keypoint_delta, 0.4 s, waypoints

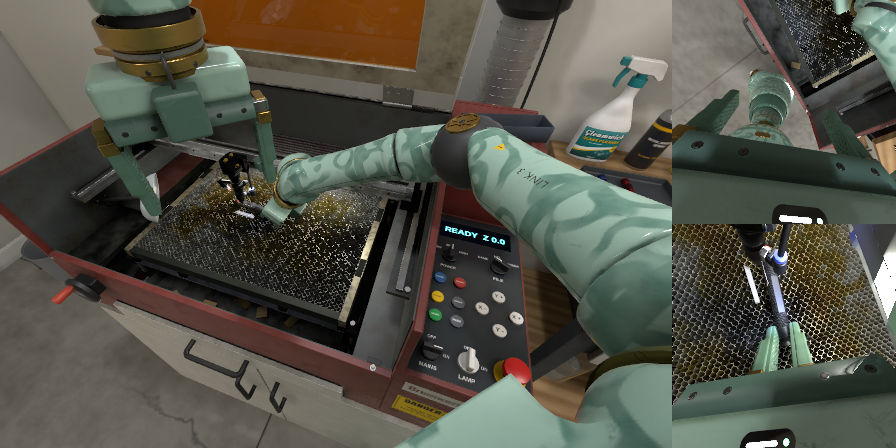R -149 515 522, -40 82 41, 46 -21 87, 16. L -130 203 248, 0 100 0, 90 0 43, 110. Camera 1395, 0 73 68, 100 0 0

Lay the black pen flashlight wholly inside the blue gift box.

R507496494510496517496503489 L500500500
